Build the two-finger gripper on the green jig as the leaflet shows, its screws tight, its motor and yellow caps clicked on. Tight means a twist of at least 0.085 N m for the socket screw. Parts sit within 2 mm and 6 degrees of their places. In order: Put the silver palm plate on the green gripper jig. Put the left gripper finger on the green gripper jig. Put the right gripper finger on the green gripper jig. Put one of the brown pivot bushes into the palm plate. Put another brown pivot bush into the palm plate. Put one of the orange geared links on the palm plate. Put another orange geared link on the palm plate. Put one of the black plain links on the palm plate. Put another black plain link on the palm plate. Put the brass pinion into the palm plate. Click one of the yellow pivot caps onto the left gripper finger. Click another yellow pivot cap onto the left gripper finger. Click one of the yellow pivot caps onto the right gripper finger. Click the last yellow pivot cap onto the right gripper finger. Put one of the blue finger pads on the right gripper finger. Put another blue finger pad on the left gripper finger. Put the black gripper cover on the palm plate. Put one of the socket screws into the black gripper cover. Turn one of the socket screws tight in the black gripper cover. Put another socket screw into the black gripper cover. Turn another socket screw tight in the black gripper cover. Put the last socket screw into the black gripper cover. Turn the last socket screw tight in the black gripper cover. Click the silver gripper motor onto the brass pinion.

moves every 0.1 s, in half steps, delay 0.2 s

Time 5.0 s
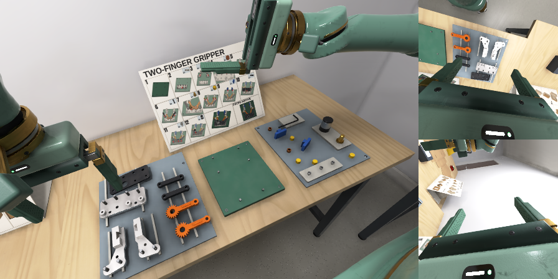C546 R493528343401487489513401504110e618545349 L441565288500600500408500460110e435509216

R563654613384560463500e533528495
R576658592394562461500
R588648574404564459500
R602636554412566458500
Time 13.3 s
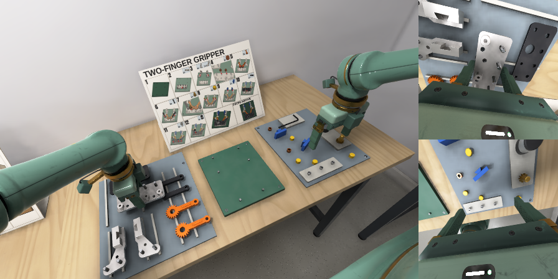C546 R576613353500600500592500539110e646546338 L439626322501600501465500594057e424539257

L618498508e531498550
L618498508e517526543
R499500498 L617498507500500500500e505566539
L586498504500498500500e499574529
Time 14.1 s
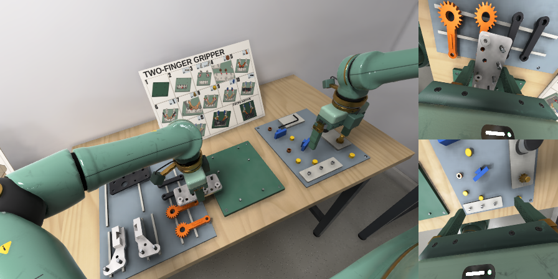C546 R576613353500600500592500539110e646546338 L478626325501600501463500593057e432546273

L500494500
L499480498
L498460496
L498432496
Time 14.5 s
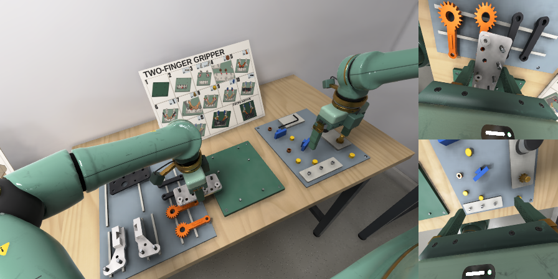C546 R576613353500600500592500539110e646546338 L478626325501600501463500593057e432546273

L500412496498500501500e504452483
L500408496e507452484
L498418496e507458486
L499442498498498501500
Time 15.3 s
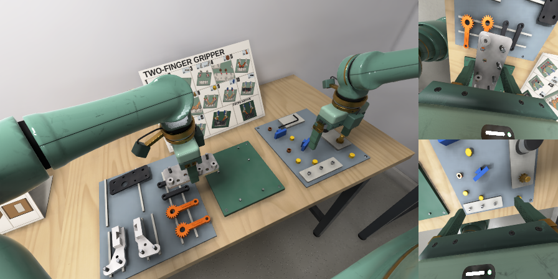C546 R576613353500600500592500539110e646546338 L477600324501600500463501593057e433531268

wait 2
L497496499
L488492496501498502500
L475488493501494502500
L461484490500492500500
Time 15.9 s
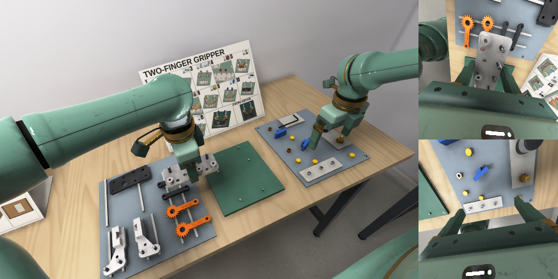C546 R576613353500600500592500539110e646546338 L477600324501600500463501593057e433531267

L446480485500490500500e484486461
L436476481500486500500e483482453
L429472475500482500500e485478448
L423468469500480500500e484478440
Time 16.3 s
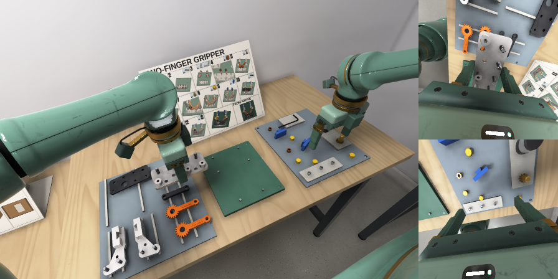C546 R576613353500600500592500539110e646546338 L469597322500600500458500591057e431529262

L418464462500480500500e484480433
L417464454498478501500e487480432
L415464446499476503500e490482428
L418466441499474503500e493484425
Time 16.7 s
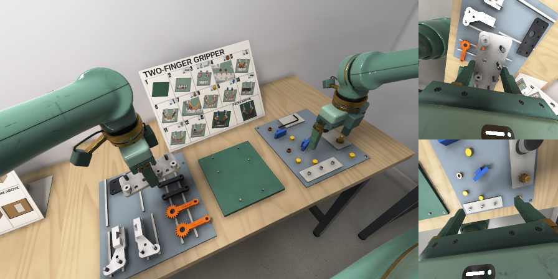C546 R576613353500600500592500539110e646546338 L453591316501600500446500584057e427525249

L420468435498472501500e496486422
L427474430498472501500e499492423
L431480425498474501500e498500421
L438486422498474501500e500506420
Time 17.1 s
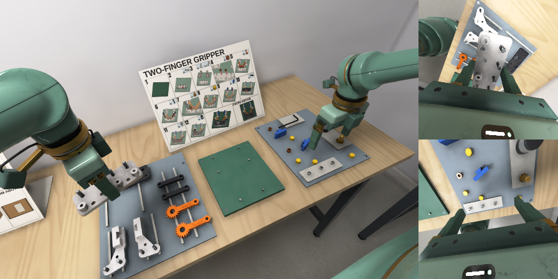C546 R576613353500600500592500539110e646546338 L435584304500600500431500572057e425522232

L448496420498474501500e502510424
L459506420499476503500e502518426
L470516426498478501500e502526430
L480530430498482501500e500536437
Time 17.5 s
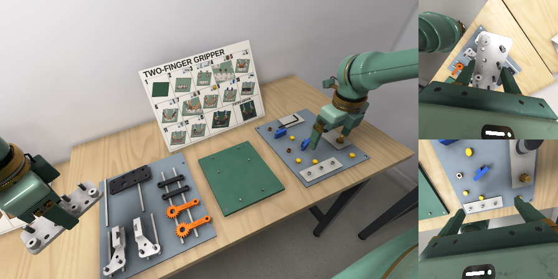C546 R576613353500600500592500539110e646546338 L421582288500600500418500557057e424524215

L498546441498486501500e495556444
L519558458e482588462
L533554480498500501500e473614487
L531536496498504501500e473620509
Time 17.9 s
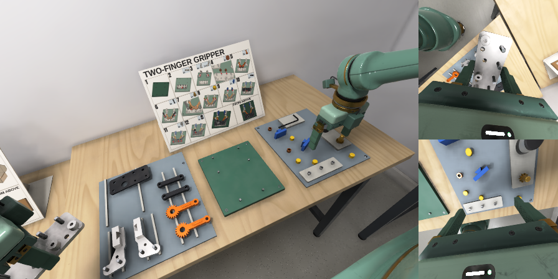C546 R576613353500600500592500539110e646546338 L417588274500600501411500546057e424533201

L522522502498506501500e479602517
L517514506498506501500e490562517
L520514507500506500500e494534517
L526514511500508500500e493520516
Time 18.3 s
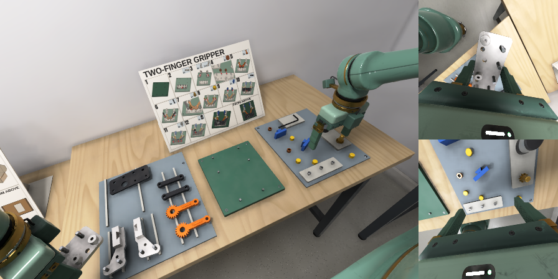C546 R576613353500600500592500539110e646546338 L423597272500600500412500548057e419557201

L535518516500512500500e493520526
L539514521500514500500e493518531
L544514523500518500500e492516533
L547510526500520500500e491510542
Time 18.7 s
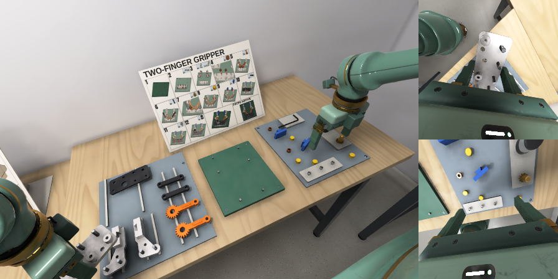C546 R576613353500600500592500539110e646546338 L428601274500600500415500553057e417563205

L549508530502522499500e493506546
L549504530502522499500e493502542
L548500528500524500500e494496548
L549496525500526500500e495490545
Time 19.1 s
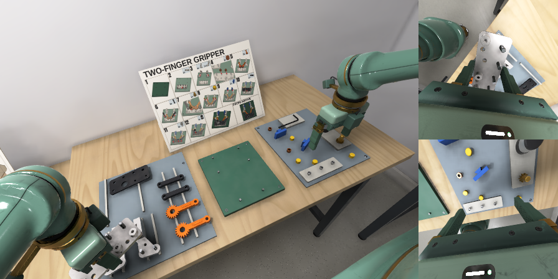C546 R576613353500600500592500539110e646546338 L438604280499600500424500565057e416566213

L547494524499526498500e496486545
L542492519499524498500e497484540
L539492517502524499500e499480535
L535490516502522499500e502476532
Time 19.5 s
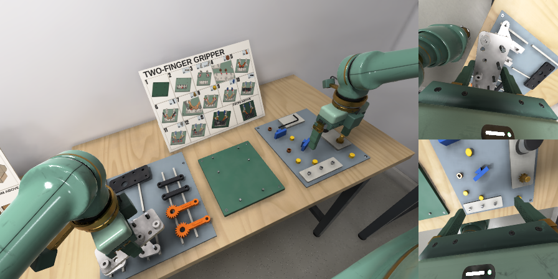C546 R576613353500600500592500539110e646545338 L448604286500600500437500578057e415564224

L531488513500520500500e500476528
L525490507500518500500e501482523
L520492507500516500500e500484517
L515492505500512500500e503480514
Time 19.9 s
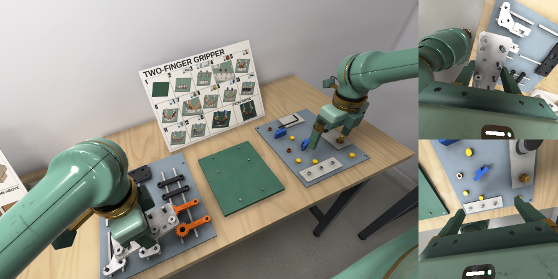C546 R576613353500600500592500539110e646546338 L456602289500600500451500587057e415559231

L512492502500510500500e500486506
L507494501500508500500e500492504
Le502492504
L503496501
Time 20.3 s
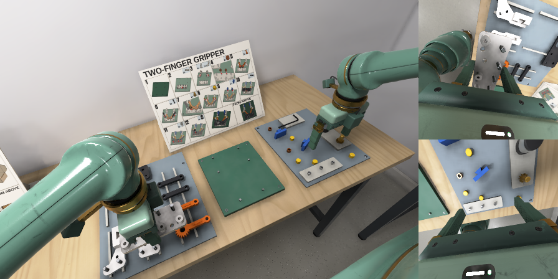C546 R576613353500600500592500539110e646546338 L459601290500600500460500591057e415556234

hold
L501498497
hold
hold
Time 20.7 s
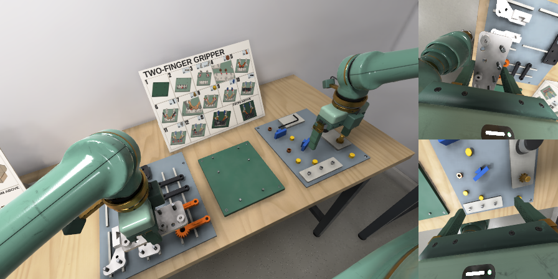C546 R576613353500600500592500539110e646546338 L460600291500600500461500592057e415555235

L505494502
L514490507
L534504521
L554522537
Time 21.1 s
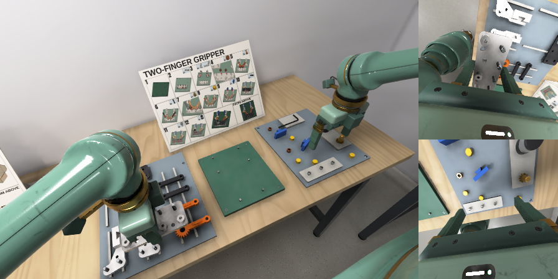C546 R576613353500600500592500539110e646546338 L460600291500600500461500592057e415555235

L572536549
L585544556501502497500
L594548561
L596548560
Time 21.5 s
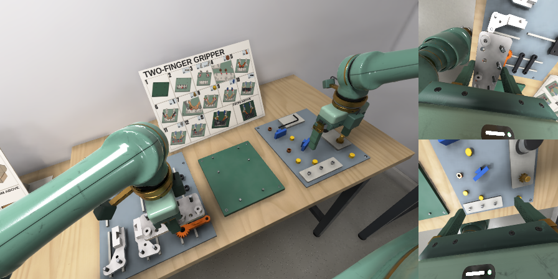C546 R576613353500600500592500539110e646545338 L470604298499600499461501592057e418555249

L596546560
L594546561
L594548561
L591546560504500498500e578544574
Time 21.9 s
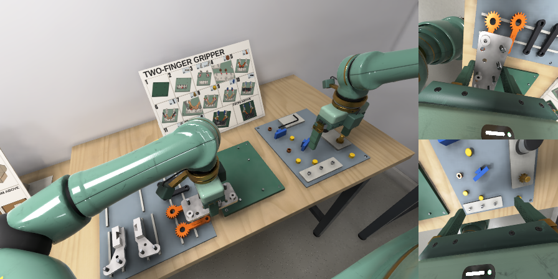C546 R576613353500600500592500539110e646545338 L490615311500600499462501592057e429560271

L582542553
L567536544
L544528528
L522522513
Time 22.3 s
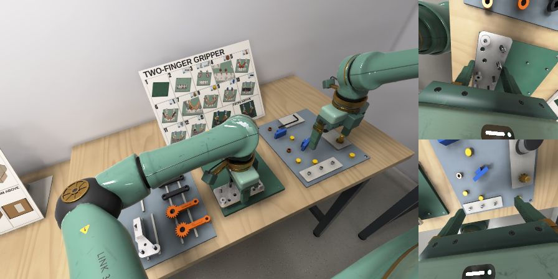C546 R576613353500600500592500539110e646546338 L509625323500600500462501592057e446568288

L508514503
hold
hold
hold
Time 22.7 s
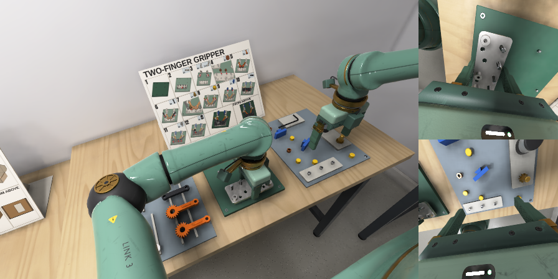C546 R576613353500600500592500539110e646546338 L515630327501600500462500592057e452572291

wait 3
L499506498
L499512498
L499510498
hold
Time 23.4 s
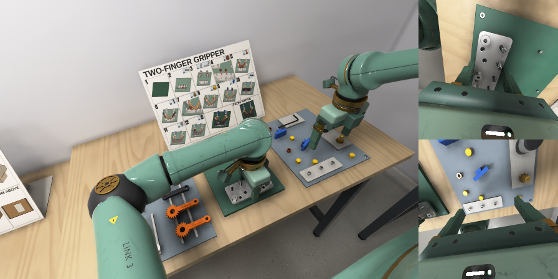C546 R576613353500600500592500539110e646546338 L515631327501600500462500592057e452573291

hold
hold
L500502500
L500506500
L500506500
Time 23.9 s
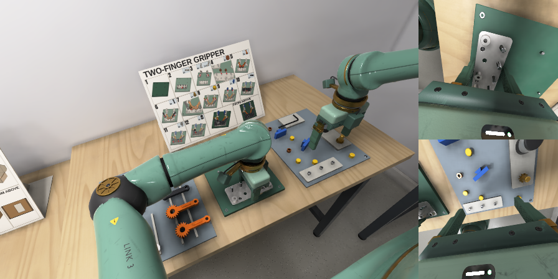C546 R576613353500600500592500539110e646546338 L515632327501600500462500592057e452574291

hold
hold
L499500498
L499500498501500502514
L499500498501500502507
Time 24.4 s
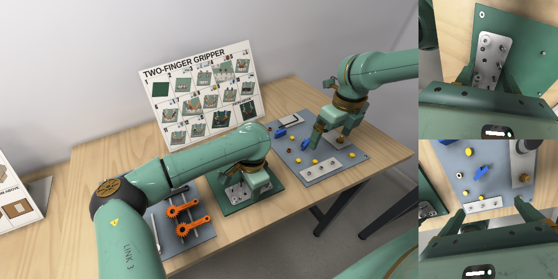C546 R576613353500600500592500539110e646546338 L515633327501600501462500592057e452575291

L502496499
L502480499
L500460500
L499438498
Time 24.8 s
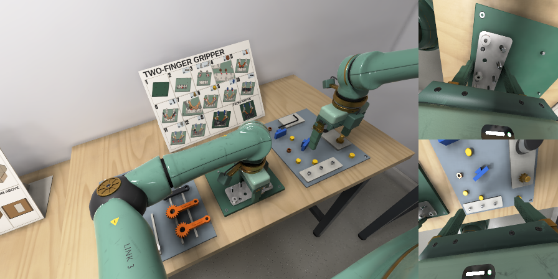C546 R576613353500600500592500539110e646546338 L515632327501600501462499592064e452574291

L494424496500496500500
L475430486497486499500
L450450477497474499464
L419476466500460500500e433478447
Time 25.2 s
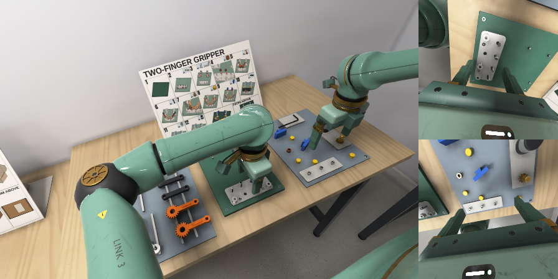C546 R576613353500600500592500539110e646546338 L514619327501600501460499591064e451565292

L396496456500448500500e419490427
L388506453498442501500e419496416
L387510451497440499500e423498406
L390512452499442498500
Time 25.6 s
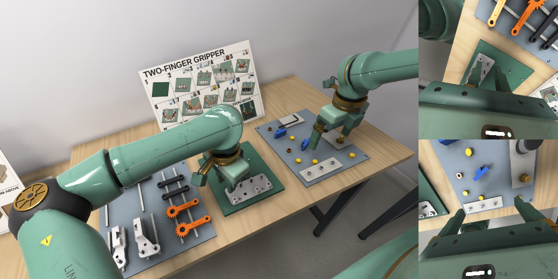C546 R576613353500600500592500539110e646546338 L496615319501600501433499574028e437559281

L385512450498442501500
L385512450498442501500
L385512451498442501500
L387512451498442501500
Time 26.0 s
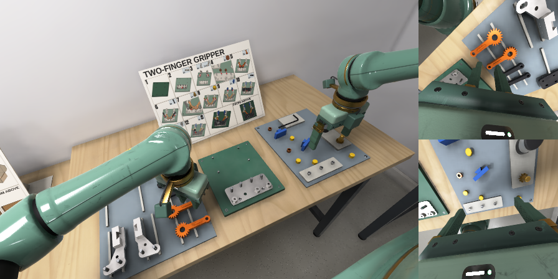C546 R576613353500600500592500539110e646546338 L472617309501600501408500540028e422559260

L387512451500442500500
L387512451500442500500
L388512453498444501500
L404510459498452501500
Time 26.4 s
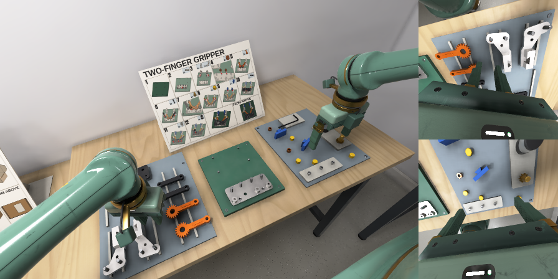C546 R576613353500600500592500539110e646546338 L448619299501600501400501498028e415559237

L424512466498460501500
L452514478501474502500
L474518489501488502500
hold
